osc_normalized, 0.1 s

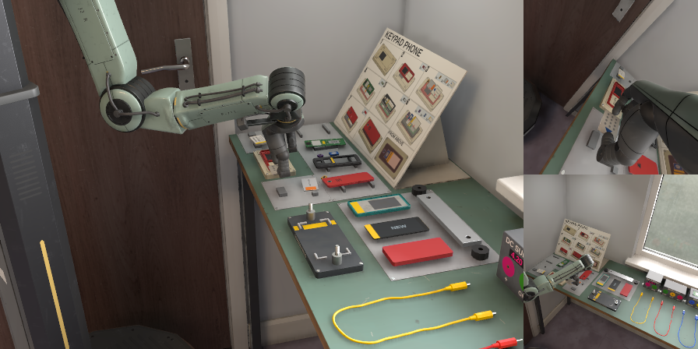R 401 -242 49, 8 -7 -99, 50 86 -2, 25, tips 22 26 129, 23 87 131, 8 53 80, -13 50 72. Camera -404 -1189 667, 55 70 -45, 77 -64 -4

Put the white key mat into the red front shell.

[0.010, 0.013, 0.000, 0.020, 0.011, -0.116, 0.84, 0.000, 0.000, 0.000, 0.000, 0.000, 0.000, 0.000, 0.000, 0.000, 0.000, 0.000, 0.000]
